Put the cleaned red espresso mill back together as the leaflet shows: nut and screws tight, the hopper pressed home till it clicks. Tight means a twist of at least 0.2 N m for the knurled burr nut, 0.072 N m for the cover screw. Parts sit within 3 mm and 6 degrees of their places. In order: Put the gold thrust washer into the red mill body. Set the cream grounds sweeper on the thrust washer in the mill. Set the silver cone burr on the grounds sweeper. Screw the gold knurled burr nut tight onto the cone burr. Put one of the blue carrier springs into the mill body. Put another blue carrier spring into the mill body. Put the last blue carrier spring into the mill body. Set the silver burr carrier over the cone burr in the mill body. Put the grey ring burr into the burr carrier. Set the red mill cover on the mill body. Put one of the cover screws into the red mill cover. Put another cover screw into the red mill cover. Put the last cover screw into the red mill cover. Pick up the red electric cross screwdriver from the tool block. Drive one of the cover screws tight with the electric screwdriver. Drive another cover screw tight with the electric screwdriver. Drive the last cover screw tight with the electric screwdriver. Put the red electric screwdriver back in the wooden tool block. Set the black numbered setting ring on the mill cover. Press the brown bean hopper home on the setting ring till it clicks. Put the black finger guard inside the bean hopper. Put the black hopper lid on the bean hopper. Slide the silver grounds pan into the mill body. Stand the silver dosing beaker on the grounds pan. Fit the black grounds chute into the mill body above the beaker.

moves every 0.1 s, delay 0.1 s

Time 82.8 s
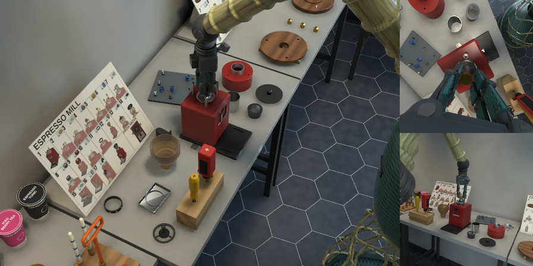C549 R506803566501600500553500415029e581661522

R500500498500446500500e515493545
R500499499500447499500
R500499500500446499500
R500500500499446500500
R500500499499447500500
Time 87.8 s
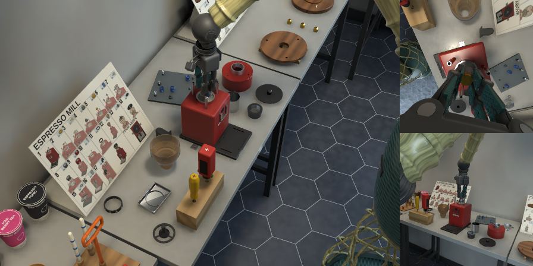C549 R506803567500600500470500595021e599671585

R500499498500555500500
R500499498500555500500e489482460
R500499498501555500500
R500499498501555500500e488486458
R500499498501555500500
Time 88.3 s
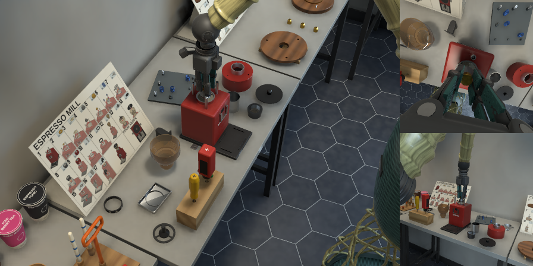C549 R506803566500600499565500576021e594662564

R500499499500555500500
R500499499500555500500
R500499499501555500500
R500499499501554500500e487497456
R500499499501554500500
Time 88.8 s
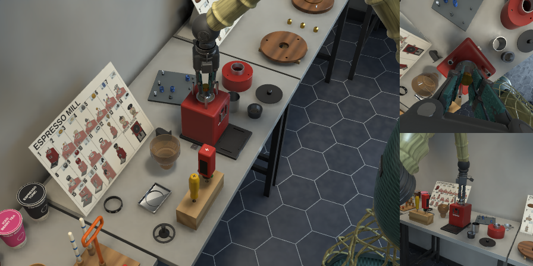C549 R506803566500600499599500485021e587659542

R500499499501554500500
R500499499501555500500
R500498499501555500500e487507457
R500498500501555500500
R500499500500550501510
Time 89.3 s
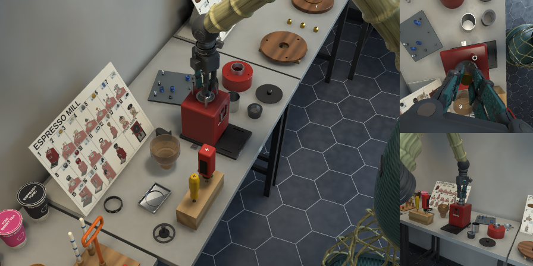C549 R505803566501600500540500408022e580662519

R500500500500484500507
hold
hold
hold
R500499497
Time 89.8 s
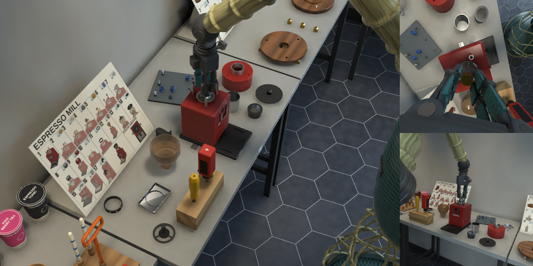C549 R505803566500600500543500410029e580661521

R501499499500500500507
R501500501500500500500
hold
hold
hold
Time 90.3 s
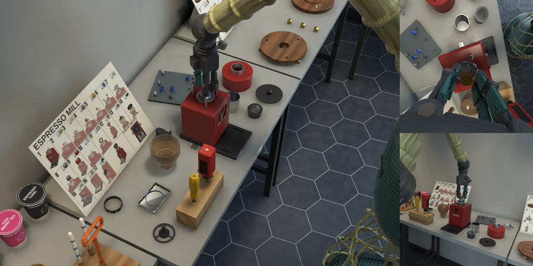C549 R506803566500600500543500410036e580661521

hold
hold
hold
R500494499
R500488500500499500500e507494501
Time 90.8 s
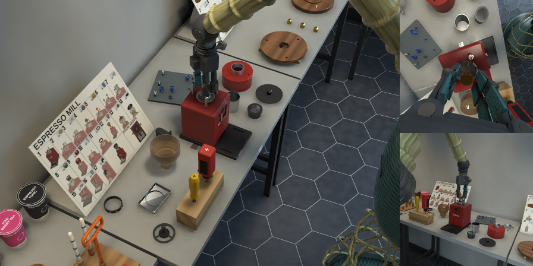C549 R505802566501600500543500410036e581661521

R500482500500494500500e511490504
R500478502500487500500e514489507
R499479506501481500500e514490513
R497484510500477500506
R495491515500476500500
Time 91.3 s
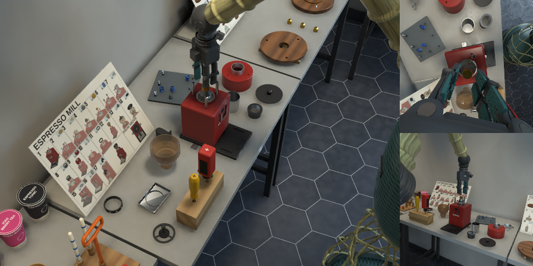C549 R505793568500600501562501421036e588656527

R494499520500476500500
R493507523500476499500
R491511526500475499500
R491514528500475500500
R491515529500476500500
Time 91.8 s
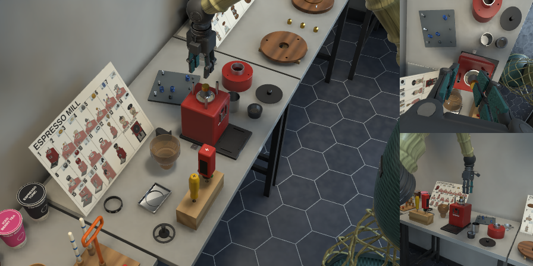C549 R501795580501600500591500458042e587660546

R491515529500476500500
R491516529500475500500
R491515529500476501500e500519539
R491515529500476501500e500520538
R491515529501475500500e499521535
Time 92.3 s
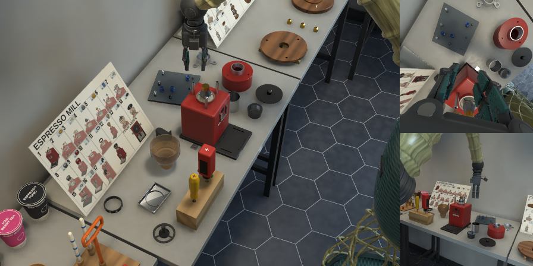C549 R496803596500600500600500502042e585671567

R491515528501475500500e499522533
R491515527500476500500
R491515529500476500500
R491516528500476501500
R492517527500475501500
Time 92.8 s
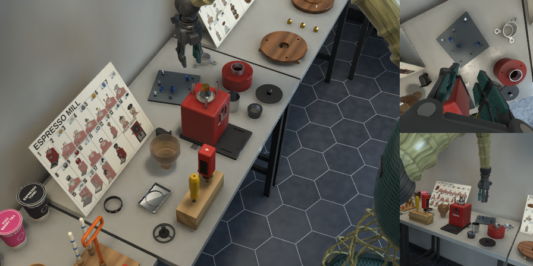C549 R492812612501600500588500547042e585684584

R492518525501475500500
R493519523501476500500
R493521519500476500500
R494522517500475501500
R495524515500475501500
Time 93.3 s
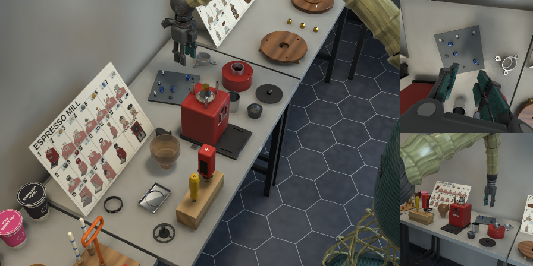C549 R488823625501600500558500582042e583699596

R496525512500476500500
R497526509501477500500e499526515
R497526507501478501500
R499524505500480501500
R499520503500483500500
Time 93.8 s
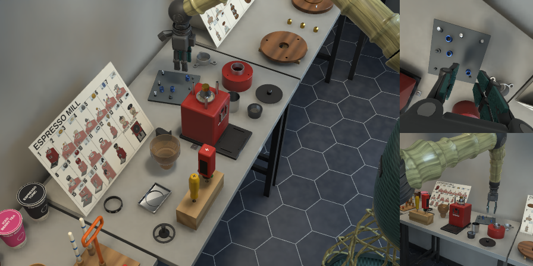C549 R486837631500600500518500598042e582713603

R499517501500486500500
R499513500500490500500
R500509499500493501500
R500504499501496501500
R501502499
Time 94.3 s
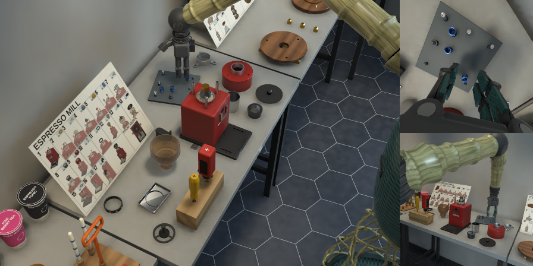C549 R486844632500600500497500600042e581718605

hold
hold
hold
hold
hold
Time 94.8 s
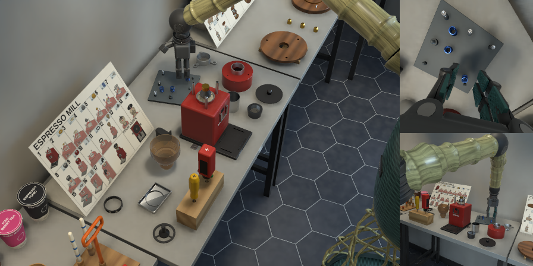C549 R486845632500600501496499600042e581718605

hold
R501503500500500500494
R501508500
R501514500
R501517500
R501515500
R500509500
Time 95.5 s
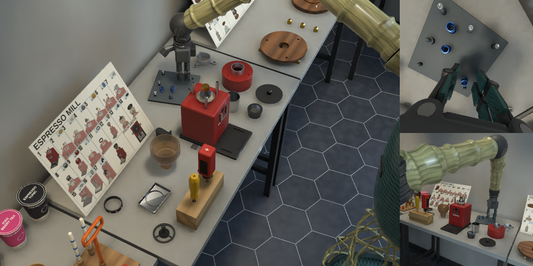C549 R486851632500600500496500600036e580722605

hold
R500500499
R500499499500500500475
hold
hold
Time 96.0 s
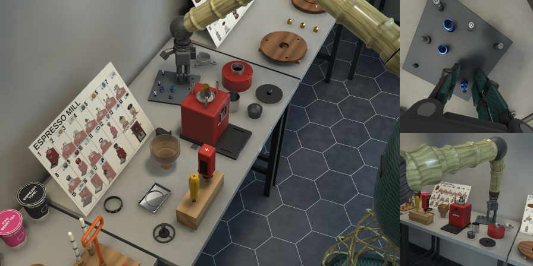C549 R486853632500600500496500600022e579723605

hold
hold
R500499500500500500494
hold
hold
hold
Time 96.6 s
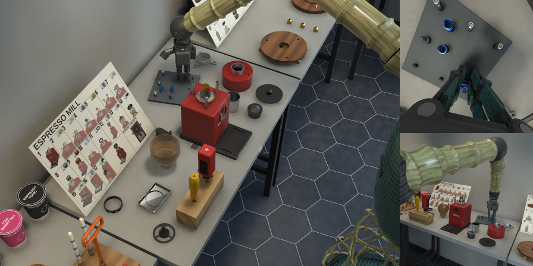C549 R486853632500600500496500600015e579723605

R501494499
R501487499
R500476498500501500500
R500466496500502500500
R501457490500503500500e511472498
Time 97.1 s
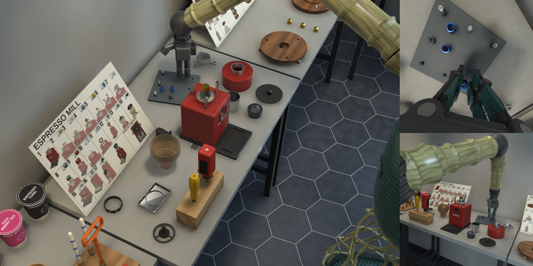C549 R486844632500600500498500600015e582716604

R502453484500504499500
R503454475500505499500
R503458468500505499500
R504464462500504499500
R504468457499504500500
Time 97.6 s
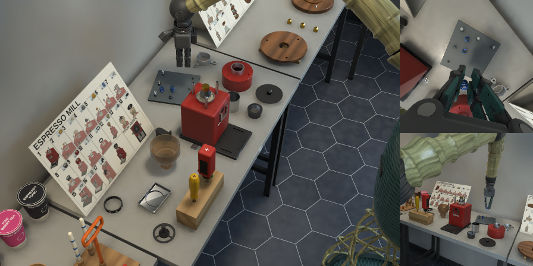C549 R488821618500600501506499600015e587697598

R505471455499504500500e507470482
R505472454500504499500e506472481
R504473454500504499500
R504473454500504499500
R504474456499504500500
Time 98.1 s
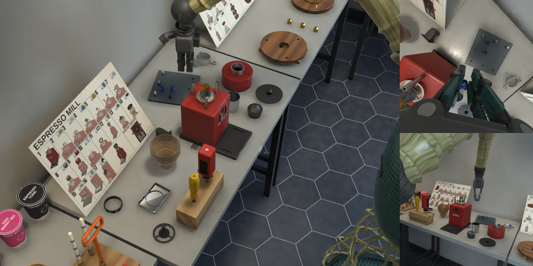C549 R490806593500600501514499599015e590681586

R504476459499504500500
R503479465500504500500
R502483469500503499500
R502488475499502499500e502490490
R502495481499502500500e501495494
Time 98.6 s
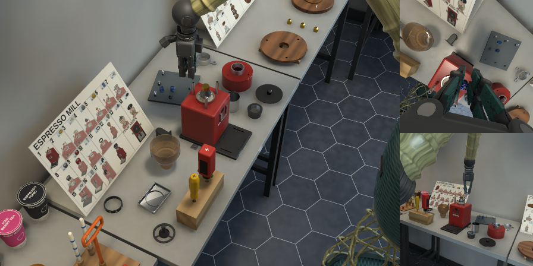C549 R491796575500600500520500598015e592671576

R501501490e499498496
R500504496500501500500e498501498
hold
R500501499
hold
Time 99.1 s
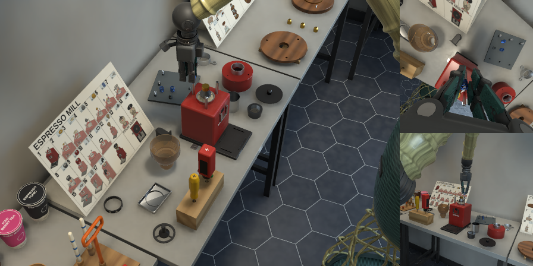C549 R491797572500600500521500598015e591670575

hold
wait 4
R500501501
R501502501
R501504500
R500505500
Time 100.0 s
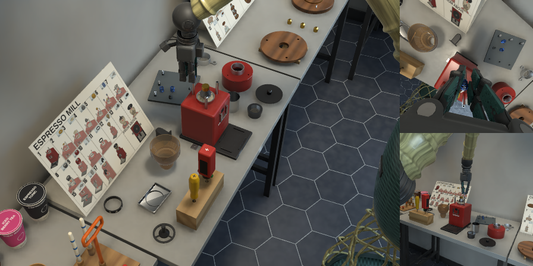C549 R492797573500600500521500598015e591671575

R500505499
R500504499
R500504499
R500504500
R500506500
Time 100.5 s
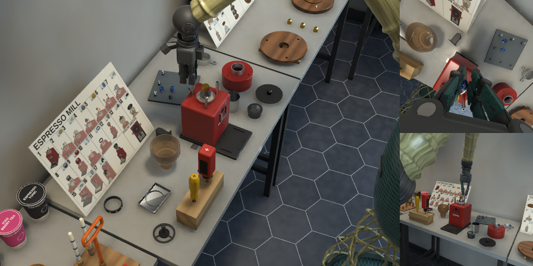C549 R492799573500600500521500598015e590672575

R500500500
hold
hold
hold
hold
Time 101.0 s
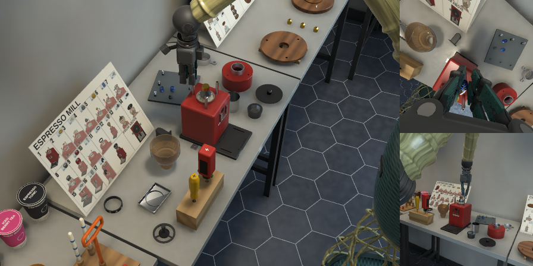C549 R492800573500600500521500598015e590672575

hold
hold
R500500500
R499501500
R499502499
R500503498
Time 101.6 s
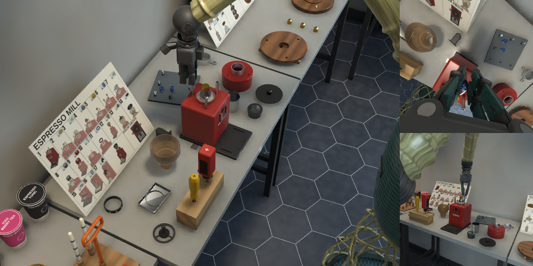C549 R491800573500600500521500598015e590672575

R501502498
R502502498
R502502499
R502502500
R501501501
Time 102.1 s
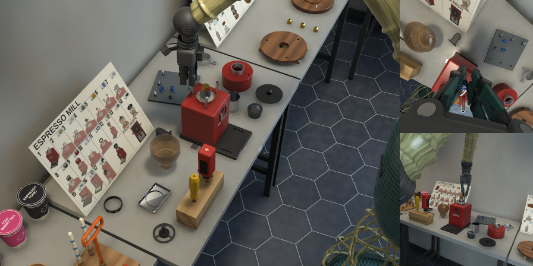C549 R492801573500600500521500598015e590672575

R499501500
R498501499
R498501498
R500501498
R501502497
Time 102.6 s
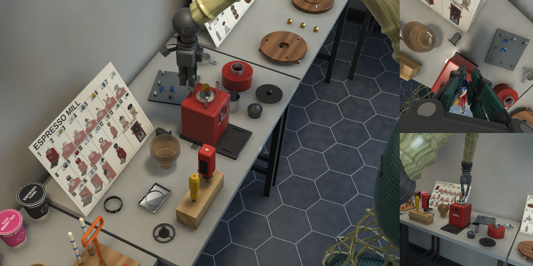C549 R491802573500600500521500598015e589673575

R502502498
R502501499
R502501500
R500501499
hold
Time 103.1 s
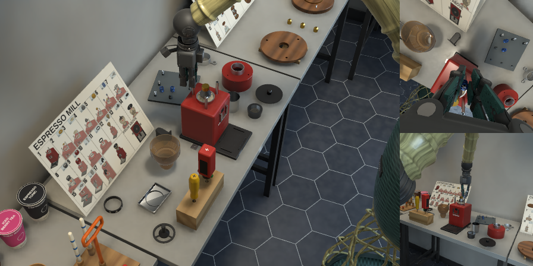C549 R492803573500600500521500598015e589673575

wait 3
R500500500
R500501500500501500500
R500503500
R500505500
R500506500
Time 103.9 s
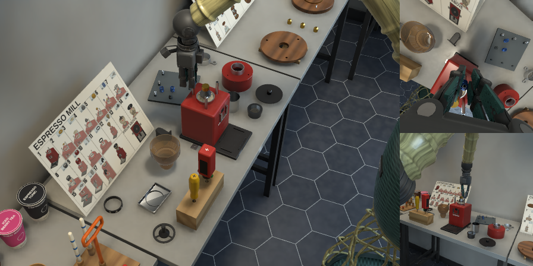C549 R492804573500600500522500598015e588673575

R500506500
R500506500
R500505500
R501505500
R501505500
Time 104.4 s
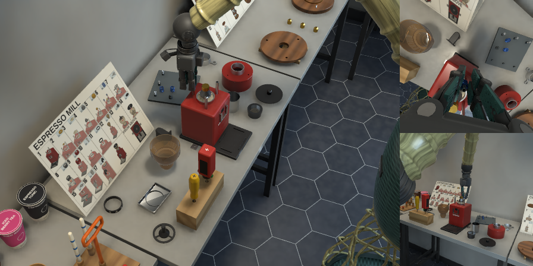C549 R491807573500600500522500598015e587675575

R500506499
R500505499
R500505500
R500505500
R500506500
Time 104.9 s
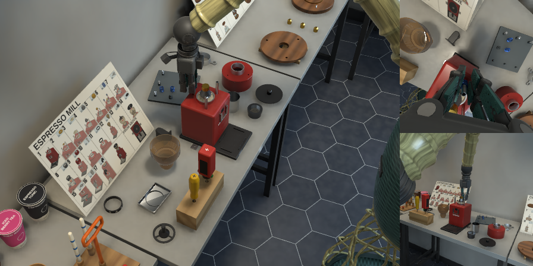C549 R492810573500600500522500598015e585676575

R500505499
R500504499
R500503499
hold
hold
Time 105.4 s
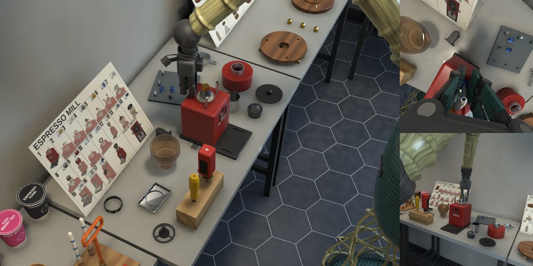C549 R492813573500600500522500598015e584677575

hold
R501499500500500500510
R500499500500500500508
hold
R500500499
hold
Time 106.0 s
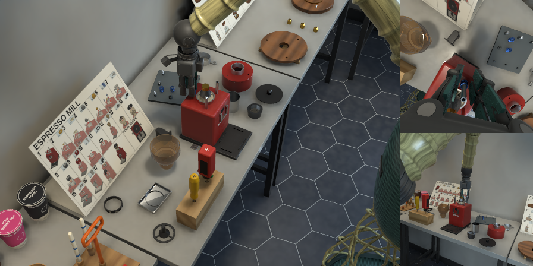C549 R492813573500600500522500598024e584677575

hold
R500499500
R500495500
R500489500
R501480499
R501472499
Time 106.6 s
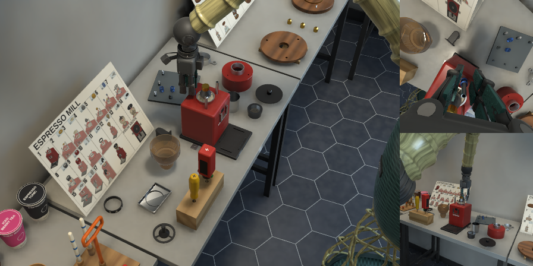C549 R492808573500600500522500598024e586675574

R500467500e515488502
R499469503500499500500
R494476515500498500500
R489487527500496500500
R486507536500496499500
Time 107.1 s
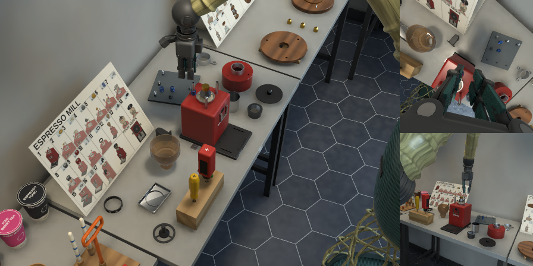C549 R489794579499600500519500598024e592672578

R486523539500497499518
R485531540500497500500
R485531539500497501500
R486531538500497501500
R487532537e486535518
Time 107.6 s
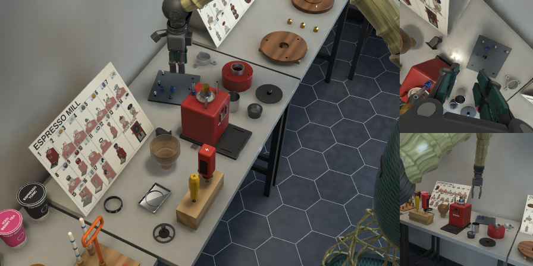C549 R482809600500600499513501599042e584689588

R487537534501498500500e486536516
R488541530501497501500e485537513
R491542523501497501500e486535510
R494541517501497501500
R495537511501497501500
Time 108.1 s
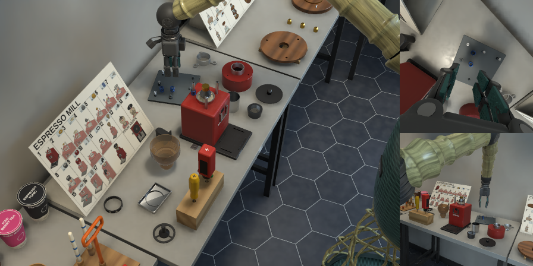C549 R477830616501600500508500600042e577708594

R497533506
R498527502500498501500
R500520501
R500513501
R500507499
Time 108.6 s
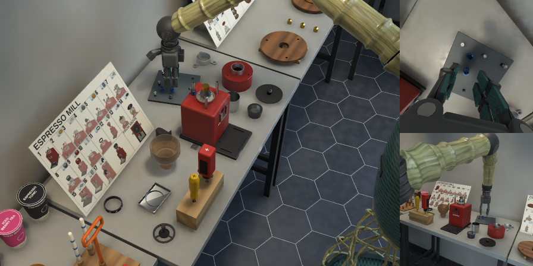C549 R476844618500600500506500600042e573717596

R500503498
hold
hold
R500499500
hold
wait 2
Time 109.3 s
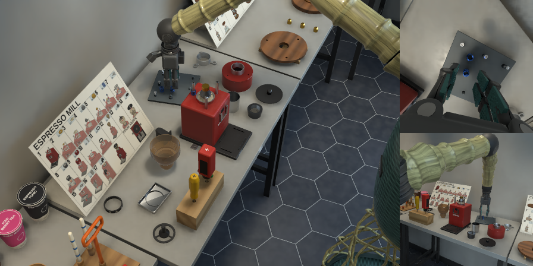C549 R476845618500600500506500600042e573718595

R500503500500500500483
R500508500
R500515499
R500518499
R500515499
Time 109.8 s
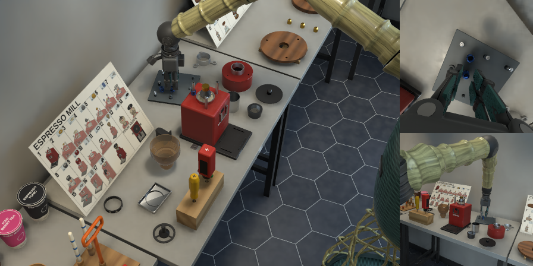C549 R476851618500600500506500600025e571722595

R499508500
R500503500
hold
R500500499501500500484
hold
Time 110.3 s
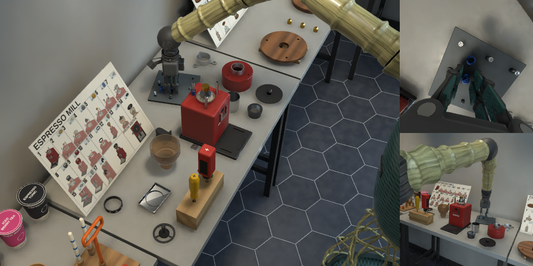C549 R476853618500600500506500600022e570723595

hold
R501499500
hold
R500499500500500500497
R500499499500500500497
R500500499500500500497
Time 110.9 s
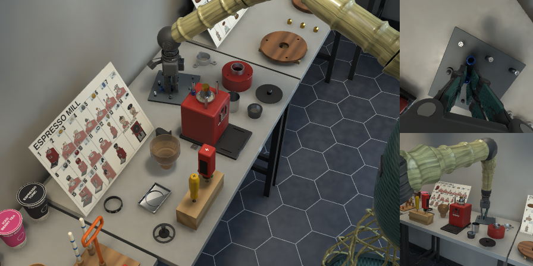C549 R476853618500600500506500600012e570723595

R500500500500500500497
R500499500500500500497
R500499499500500500497
R500499499500500500497
R500499499500500500504
hold
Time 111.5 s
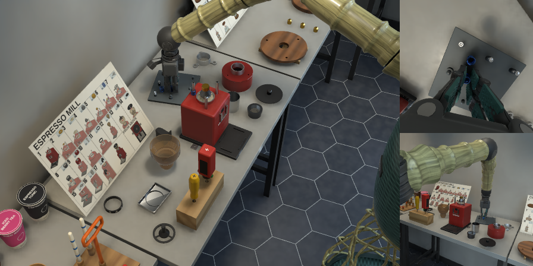C549 R475853618500600500506500600012e570723595

R501499500
R501494500
R501487499
R501476498500504500500e505486501
R503466496500509499500e509477499
R508457491500513500500
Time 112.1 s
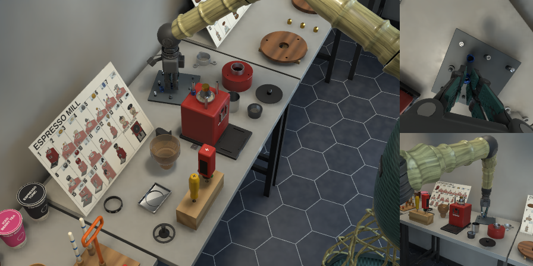C549 R476846617500600500510500600012e573716595

R513453485500515500500
R519453479500516499500
R522457475500516499500
R523459473500516499500
R524459473499516499500
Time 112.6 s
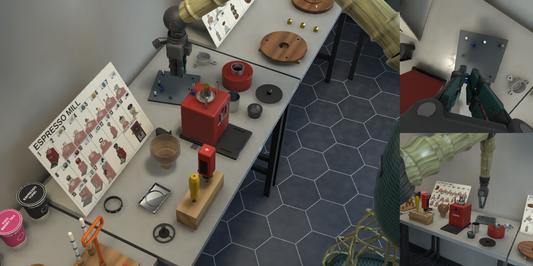C549 R484822608499600501537500593012e582691588

R526460472499517499500e523458482
R527463469500517499500e523459479
R529468467500517499500e521460475
R530472465499516499500
R531478465499516499500
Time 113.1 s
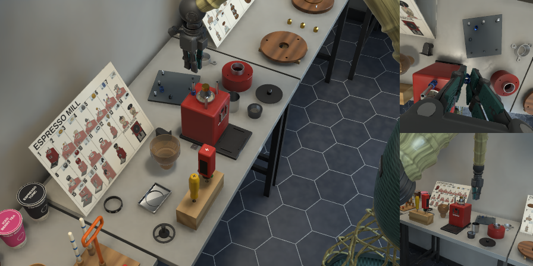C549 R499803591500600501564500577012e594668575

R530482466500515500500
R527486470500513499500
R523489473500511499500
R517495480499509499500
R511501486499507500500
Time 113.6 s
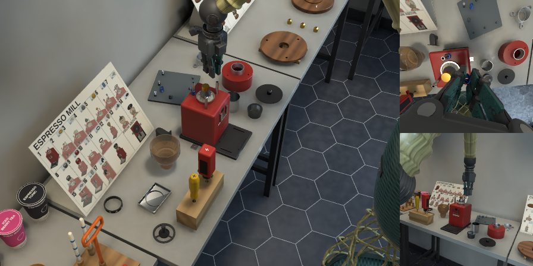C549 R513795575500600501580500559012e602655561

R506504493500505500500
R503505497500503499500
R500503498
hold
hold
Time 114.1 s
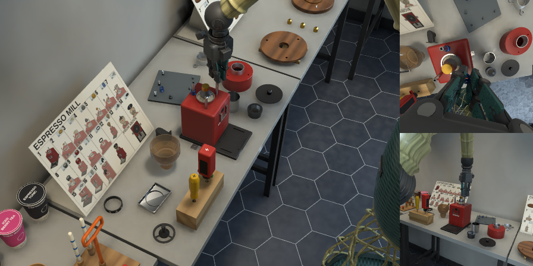C549 R515797572501600500584499554012e601655559

hold
hold
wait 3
R500501500500501501500
R500503500
R501504499e500502504
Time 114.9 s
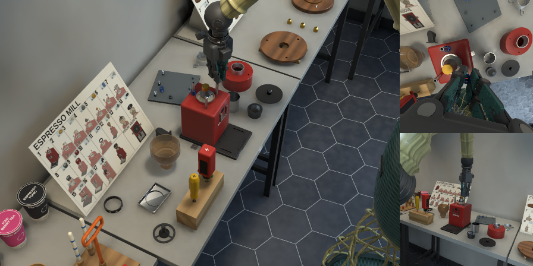C549 R515797573500600500585500553012e601655559

R501504499
R500504500
R500505500
R500505499
R500505499
